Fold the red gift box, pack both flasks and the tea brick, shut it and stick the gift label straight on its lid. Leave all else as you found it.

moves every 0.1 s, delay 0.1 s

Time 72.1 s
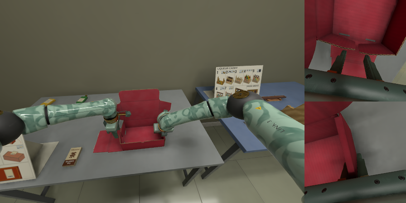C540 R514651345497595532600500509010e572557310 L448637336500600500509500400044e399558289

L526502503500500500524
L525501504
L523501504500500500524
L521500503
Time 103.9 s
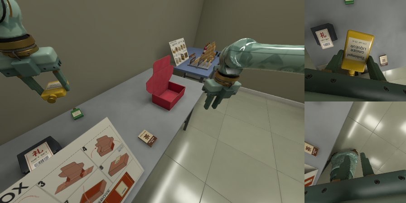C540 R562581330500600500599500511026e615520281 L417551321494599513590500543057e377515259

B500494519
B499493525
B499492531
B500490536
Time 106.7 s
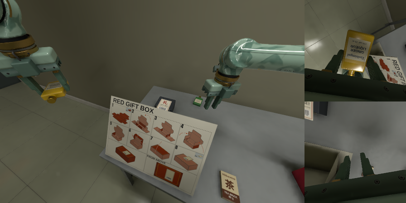C540 R562581330500600500599500511026e615520281 L417551321494599513590500543057e376515259

B500479572
B500481568
B500482565
B500483562
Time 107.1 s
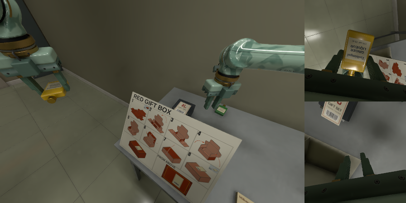C540 R562581330500600500599500511026e615520281 L417551321494599513590500543057e376515259

B499484557
B499485553
B500486549
B500487544
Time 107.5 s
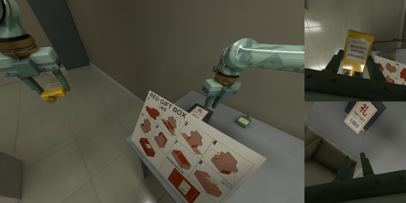C540 R562581330500600500599500511026e614520283 L417551321494599513590500543057e376515257

B500489539
B500491534
B499492529
B499493523
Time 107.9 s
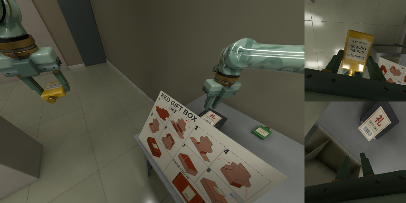C540 R562581330500600500599500511026e615520281 L417551321494599513590500543057e376515259

B500495517
B500497512
B500498507
hold
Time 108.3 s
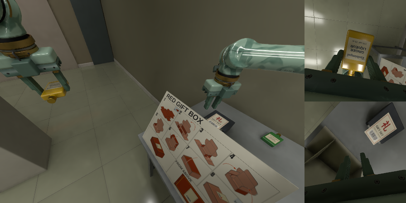C540 R562581330500600500599500511026e615520281 L417551321494599513590500543057e376515259

hold
hold
hold
R516506498501508500508
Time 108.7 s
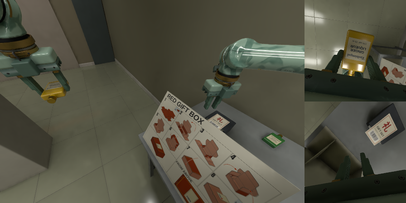C540 R562581330500600500599500511026e615520281 L417551321494599513590500543057e376515259

R533512497502516500516
R544516497502519500500
R549518497502519500509
R553520496502519500500
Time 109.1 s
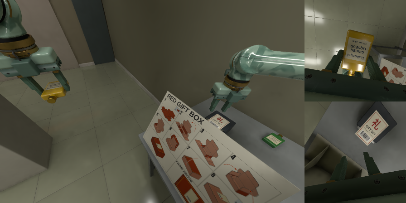C540 R572584330500600502600500495042e622525274 L417551321494599513590500543057e376515259

R557522496502518499508
R561524496502518499500
R564525495502519499508
R565525495502519498500
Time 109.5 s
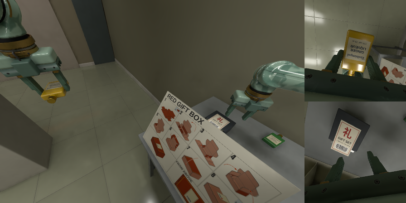C540 R599595328501600505593501464059e631535261 L417551321494599513590500543057e376515259

R566525495501519498508
R565524496501518498500
R564524496502518498509
R562524496502519498500
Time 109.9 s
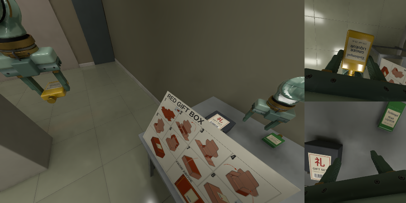C540 R628607326504600506579500439075e634542252 L417551321494599513590500543057e376515259

R559522496502519498500
R555520497502518498500
R550519498502518497500
R544517498501518497500
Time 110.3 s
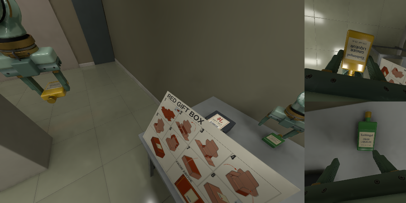C540 R654617324508599506559500419084e634543252 L417551321494599513590500543057e376515259

R536513499501517498500
R520507500501511498500
R506502501
hold
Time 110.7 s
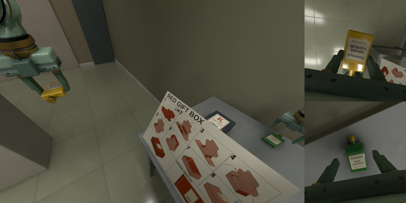C540 R669623323512599505539500408084e632544259 L417551321494599513590500543057e376515259

hold
hold
hold
R498515498
R496530496
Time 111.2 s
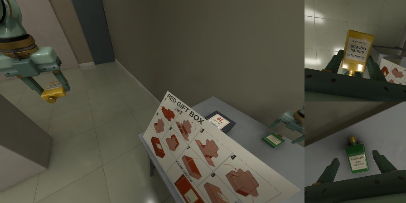C540 R669623323513599505538500407084e632544259 L417551321494599513590500543057e376515259

R497528497
R499516499
R500506499
R500501499
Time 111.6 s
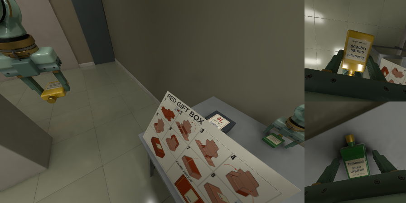C540 R668634322513599505538499407084e631547262 L417551321494599513590500543057e376515259

hold
R500500500500499500460
R500500500500499500460
R500499500501500500460
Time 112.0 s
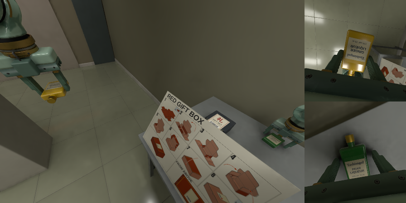C540 R668634322513599505538499408080e631548262 L417551321494599513590500543057e376515259

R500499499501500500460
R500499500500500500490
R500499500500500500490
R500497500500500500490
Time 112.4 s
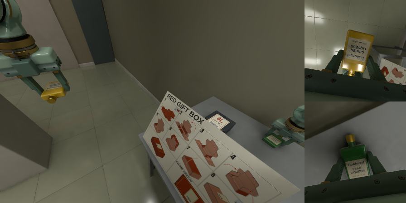C540 R668634322513599505539500408057e631548262 L417551321494599513590500543057e376515259

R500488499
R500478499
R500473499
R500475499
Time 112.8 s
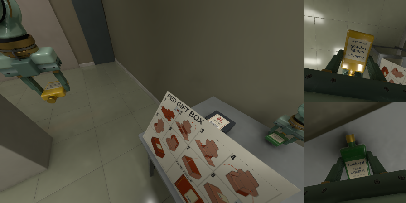C540 R668630322513599505539500408057e632546259 L417551321494599513590500543057e376515259

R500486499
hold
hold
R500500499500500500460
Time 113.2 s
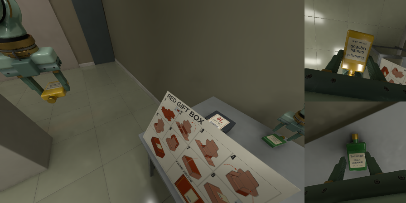C540 R668623322513599505539500408047e633545257 L417551321494599513590500543057e376515259

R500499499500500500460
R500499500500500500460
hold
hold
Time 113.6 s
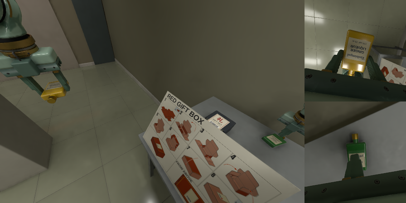C540 R668623322513599505539500408000e633545257 L417551321494599513590500543057e377515259

R500499499500500500540
R500499499500500500540
R500500500500500500540
R500500500500500500540
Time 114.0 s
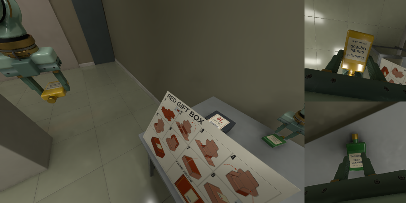C540 R668623322513599505539500408040e633545257 L417551321494599513590500543057e376515259

R500499500500500500540
R500499499500500500517
hold
hold
